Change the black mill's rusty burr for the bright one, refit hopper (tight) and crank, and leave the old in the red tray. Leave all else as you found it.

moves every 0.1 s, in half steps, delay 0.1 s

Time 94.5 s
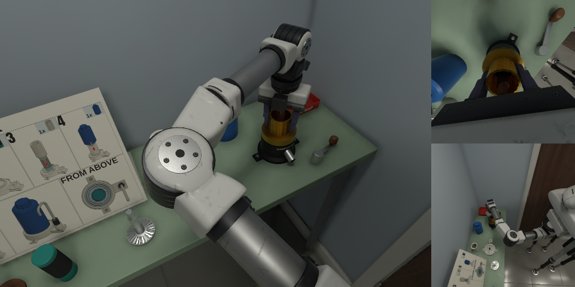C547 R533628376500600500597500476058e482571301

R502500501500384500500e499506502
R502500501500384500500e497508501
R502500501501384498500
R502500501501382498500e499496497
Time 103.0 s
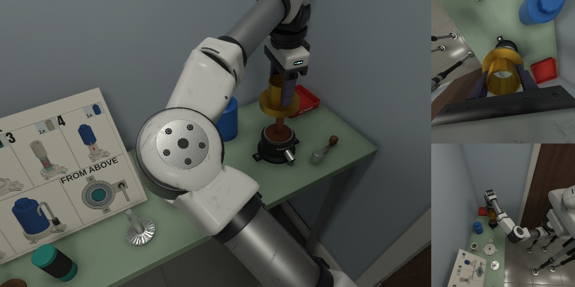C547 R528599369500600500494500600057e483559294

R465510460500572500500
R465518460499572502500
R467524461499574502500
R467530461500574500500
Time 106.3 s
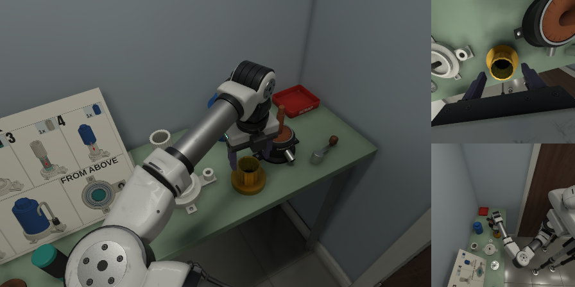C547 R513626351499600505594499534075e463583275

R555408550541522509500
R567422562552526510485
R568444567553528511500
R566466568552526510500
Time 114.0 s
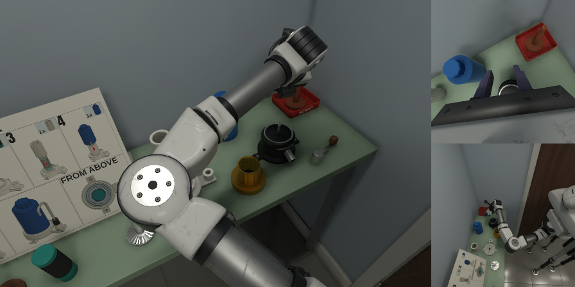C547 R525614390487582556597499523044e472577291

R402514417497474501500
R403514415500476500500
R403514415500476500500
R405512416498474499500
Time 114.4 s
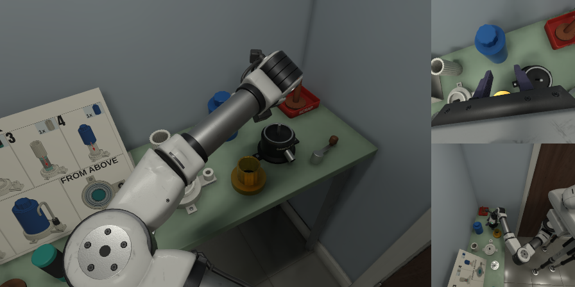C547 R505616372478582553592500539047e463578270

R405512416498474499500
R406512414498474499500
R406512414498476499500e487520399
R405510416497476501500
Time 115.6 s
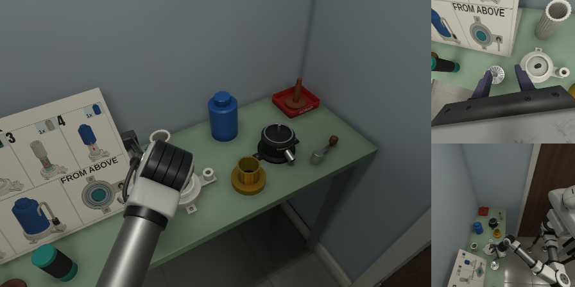C547 R448623320456583533560500580050e464588212

R459504462500488500500
R480502482
R492500493
hold
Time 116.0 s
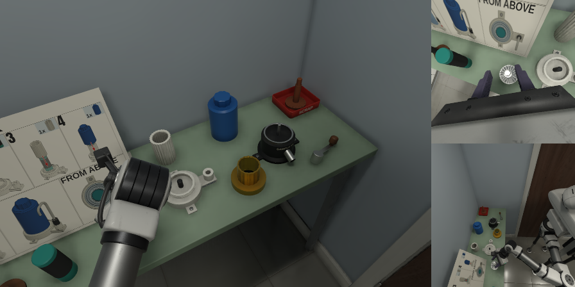C547 R443623315454583531555499583050e466589207

hold
hold
hold
R501500503
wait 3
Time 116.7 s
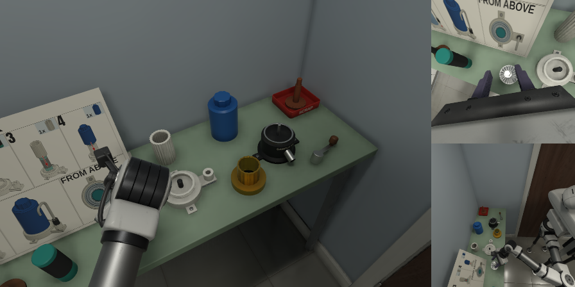C547 R443623315454583531555500583050e466589208

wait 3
R501520503
R502542505498502499496
R502558508498504499500
R501562507500504500494
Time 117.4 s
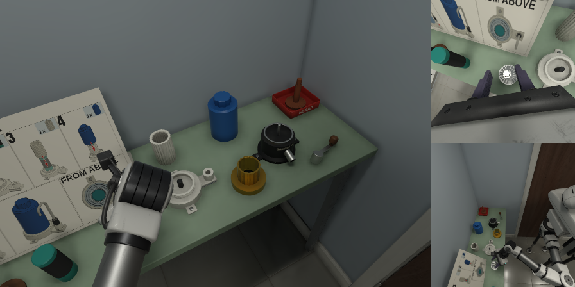C547 R443630316455584531556500583050e465593208

R502556505
R503542504500502500500
R501522503
R499508502
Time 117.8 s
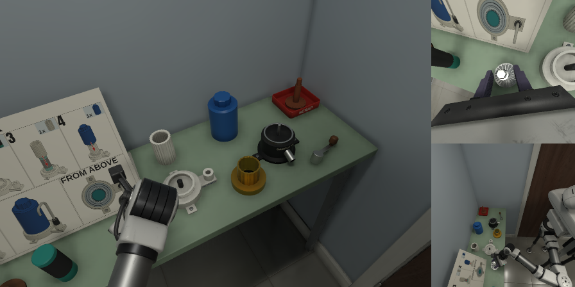C547 R444639317455583532558500582044e465597208

hold
R500500500500500500460
R500500500500500500460
R500500500500500500460
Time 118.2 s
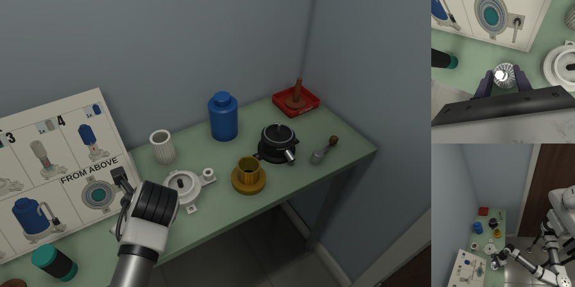C547 R443639317455583532558500582039e465597208

R500500500500500500462
hold
hold
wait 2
R502478501
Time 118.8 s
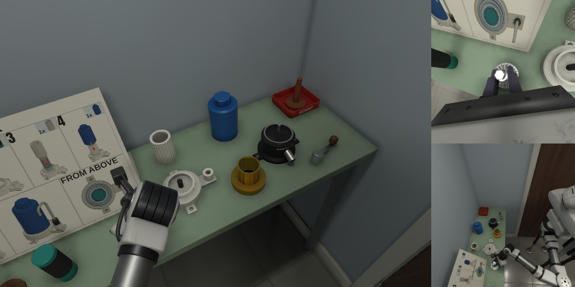C547 R443639317455583532558500582020e465597208

R505452503
R520426513500506500500
R540416527500512500500
R565426544501520503500
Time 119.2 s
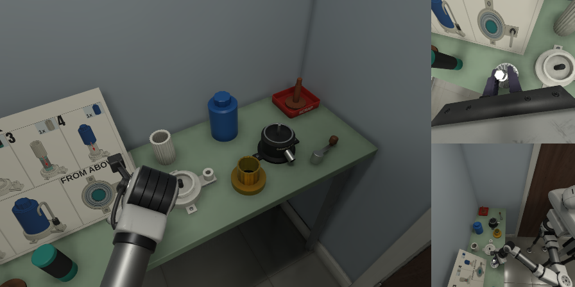C547 R449625321457584534562500578020e464591211

R586444559501524503500
R599460565500528500500
R600464568500530500500
R600466568500530500500
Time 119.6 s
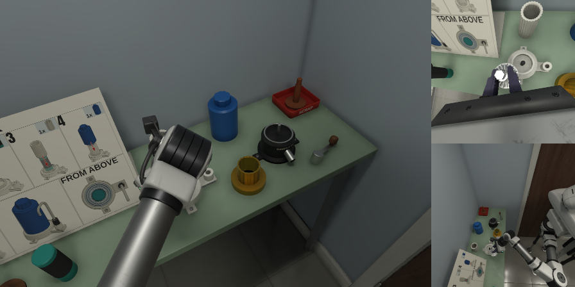C547 R466617333463583541575501567020e461584224

R601466569500530500500
R602464567501530498500
R602464567501528498500
R601464566502528501500
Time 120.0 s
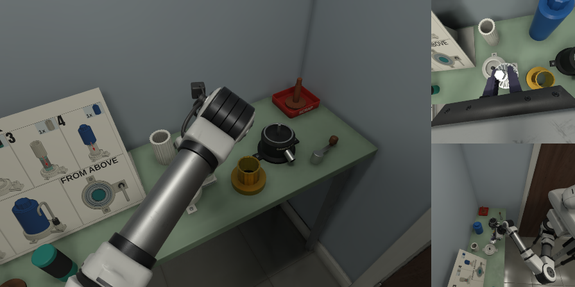C547 R487610347473584547587500550020e460578241

R602466567502530501500
R601466565500530500500
R601464565501530498500
R601464566500530500500e525482596
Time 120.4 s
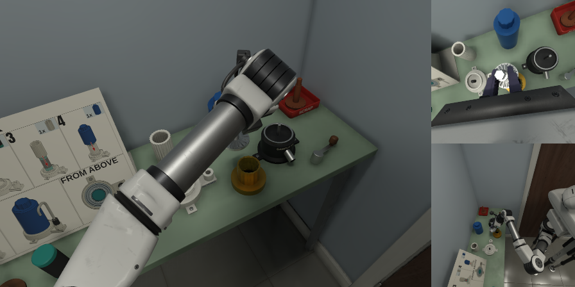C547 R508604361483584552595500530020e463572260

R601468565500528500500
R596482562500526500500
R588502555503526499500
R566534543503520499500
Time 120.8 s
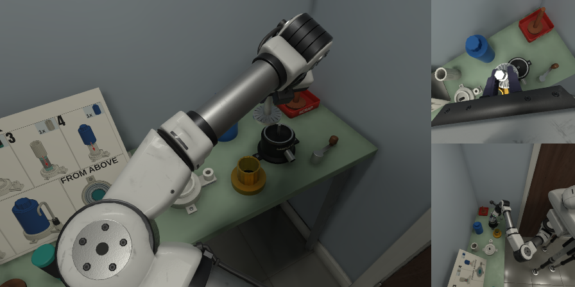C547 R529601375495583555600500509020e469570279

R544558528500514500500
R520560513500506500500
R509548505
R501526498
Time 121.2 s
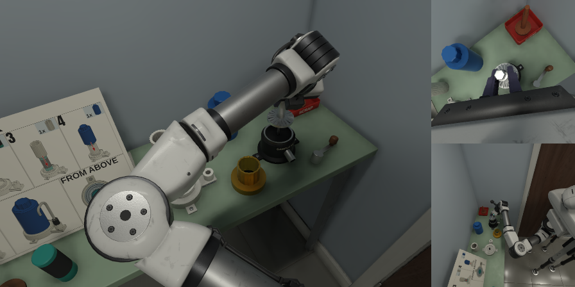C547 R533611378497583555600500505020e470574284

hold
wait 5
R498498499
hold
hold
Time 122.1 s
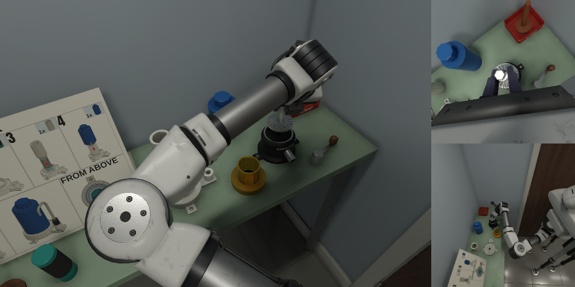C547 R533613378497583555600500505020e469575284

hold
R501500498
R501504498
R501508498
R500510500
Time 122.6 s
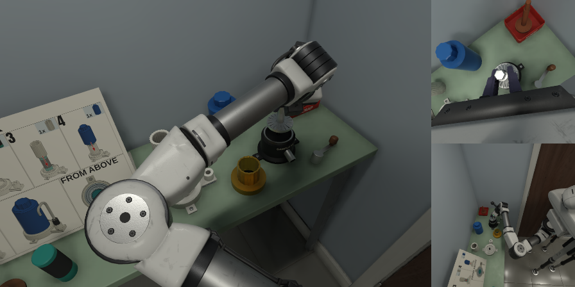C547 R533614377497584555600500505020e469575284

R500508500
R500508500
R501510498
R501510498
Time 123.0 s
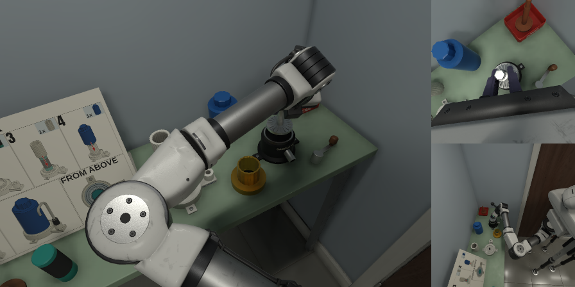C547 R533616378497583555600500505020e469576284

R501510498
R500510500
R500510500
R500508500
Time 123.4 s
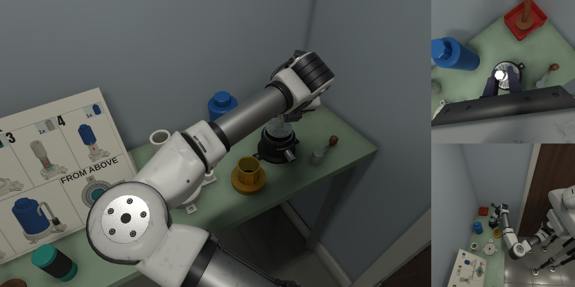C547 R533619378497583555600500505020e469577285

R499508497
R501508498
R500510500
R500510500
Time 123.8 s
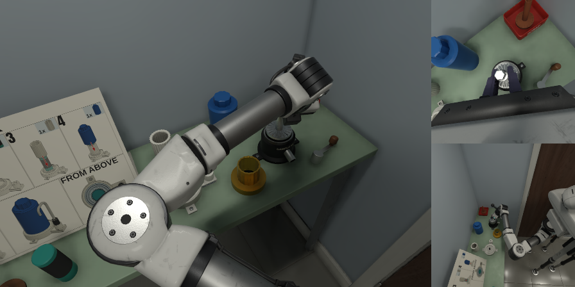C547 R533621378497583555600500505020e469578285

R500510500
R501508498
R501508498
R498508499
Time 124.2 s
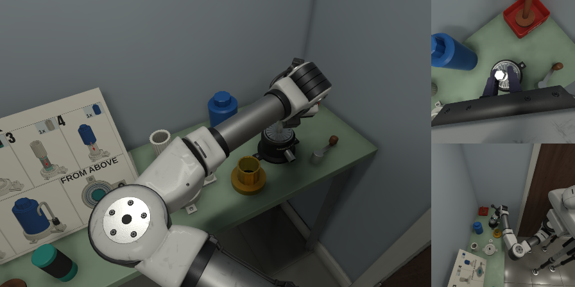C547 R533623378497583555600500505020e468579285

R498508499
hold
R501502498
hold
hold
R500498500
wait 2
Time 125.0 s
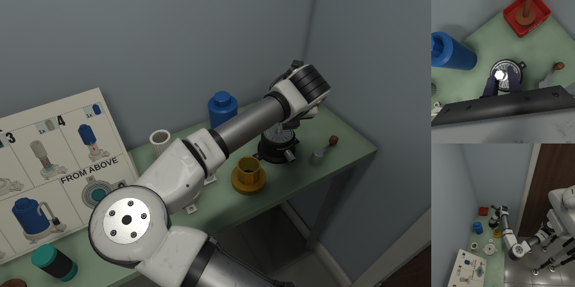C547 R533624378497584555600500505020e468580285

hold
R500500500500500500524
hold
hold
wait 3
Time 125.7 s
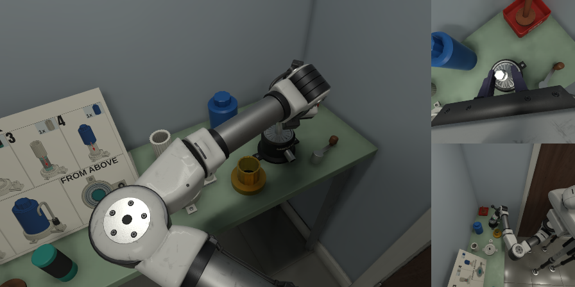C547 R533624378497584555600500505044e468580285

hold
hold
R499480493
R501458485
R500430475
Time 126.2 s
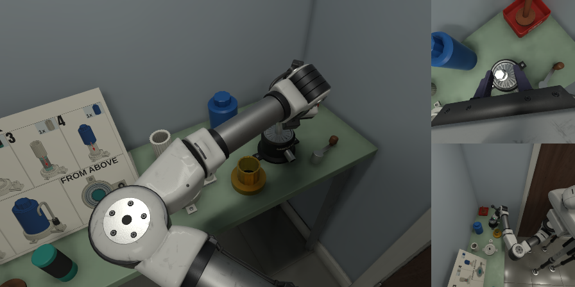C547 R533620376497584555600500505044e468578284

R497416469496498500500
R487426461489496499500
R478452454481492497514
R462496449473486495500
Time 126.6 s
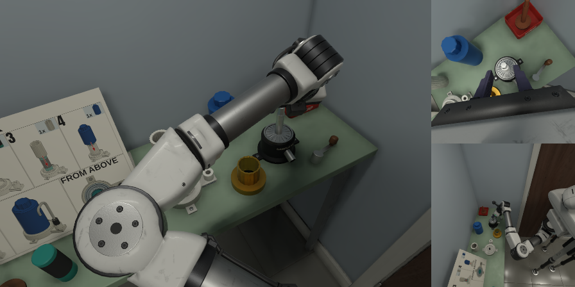C547 R532607370496586551600500507044e468571278

R450534445465480492524
R441570445459476491500
R438586446455476491533
R442588452456478492500
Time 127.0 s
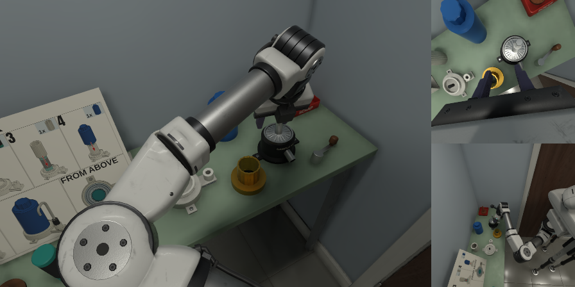C547 R520617357497597523597498524070e466573274

R449580456463480493510
R460562465472484494500
R474540477480490496500
R486520488489494499500
